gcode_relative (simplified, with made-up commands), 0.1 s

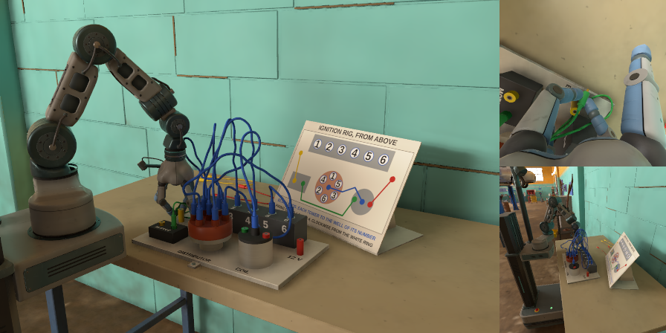R 423 33 29, 1 7 -100, 99 -17 0, 7, tips 0 -12 156, 110 0 150, 0 14 157, -98 0 156. Base. Camera -455 -994 529, 73 62 -27, 64 -77 -2

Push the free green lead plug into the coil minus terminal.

G91 G1 X0.0 Y0.0 Z0.0 A0.0 B0.0 C0.0 S0.0
